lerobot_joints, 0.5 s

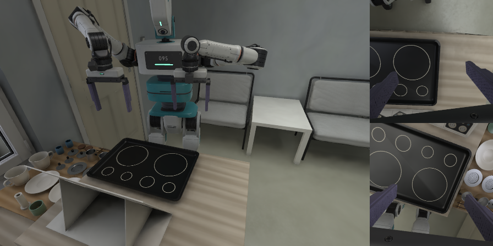R joints 136 20 -134 87 -44 74 -137, 489 -141 1103, 0 0 -100, 0 -100 0, 128. L joints 100 44 -80 111 -77 103 -111, 404 176 1081, 0 0 -100, 0 100 0, 128. Torso joints 398. Base. Camera 1148 269 1438, -85 -14 -50, -15 99 -3
{"right_j1.pos": 136.3, "right_j2.pos": 19.6, "right_j3.pos": -133.9, "right_j4.pos": 86.9, "right_j5.pos": -43.7, "right_j6.pos": 74.4, "right_j7.pos": -136.8, "right_grip.pos": 100, "left_j1.pos": 99.8, "left_j2.pos": 43.8, "left_j3.pos": -79.7, "left_j4.pos": 111.0, "left_j5.pos": -77.0, "left_j6.pos": 103.3, "left_j7.pos": -110.6, "left_grip.pos": 100, "t1.pos": 398.2, "forward.pos": 0.0, "left.pos": 0.0, "turn_left.pos": 0.0}

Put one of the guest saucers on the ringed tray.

{"right_j1.pos": 136.2, "right_j2.pos": 19.3, "right_j3.pos": -133.8, "right_j4.pos": 86.7, "right_j5.pos": -43.6, "right_j6.pos": 74.5, "right_j7.pos": -136.7, "right_grip.pos": 100, "left_j1.pos": 99.7, "left_j2.pos": 44.0, "left_j3.pos": -79.6, "left_j4.pos": 111.1, "left_j5.pos": -77.0, "left_j6.pos": 103.2, "left_j7.pos": -110.6, "left_grip.pos": 100, "t1.pos": 398.2, "forward.pos": 0.7, "left.pos": -0.1, "turn_left.pos": -1.6}
